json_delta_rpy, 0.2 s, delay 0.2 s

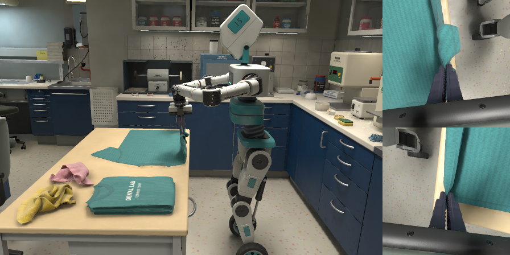R 439 -290 866, -20 0 -98, 98 -1 -20, 4. L 433 188 928, -9 0 -100, -100 0 9, 4. Base. Camera 391 1935 1442, 0 -97 -26, -100 0 2

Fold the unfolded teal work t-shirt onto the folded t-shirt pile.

{"right": {"position": {"x": 10.0, "y": 0.1, "z": -1.2}, "rotation": {"roll": 0.1, "pitch": 1.5, "yaw": 0.0}, "grip": 0.05}, "left": {"position": {"x": 23.5, "y": 0.0, "z": -4.2}, "rotation": {"roll": 0.0, "pitch": 0.6, "yaw": 0.0}, "grip": 0.00}}
